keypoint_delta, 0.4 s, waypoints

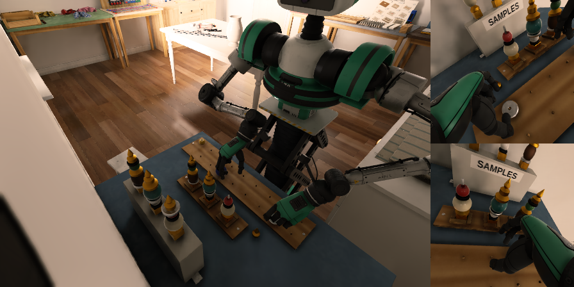R 64 625 552, 6 97 -26, -95 -3 -31, 47, tips 15 12 125, 23 84 127, 5 64 120, -10 40 66, -21 39 60. L 205 651 395, -15 96 23, 89 3 45, 32, tips 16 -15 108, 16 -79 109, 7 -44 74, -10 -41 66, -21 -40 59. Base. Camera 702, 0 66 76, 100 -1 0

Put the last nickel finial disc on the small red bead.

R500500500523501507477500492t500476497i493522497m501479458r500500500l501500499 L500500500504500502496500498t500500500i500500500m500500500r500500500l500500500 B500500500
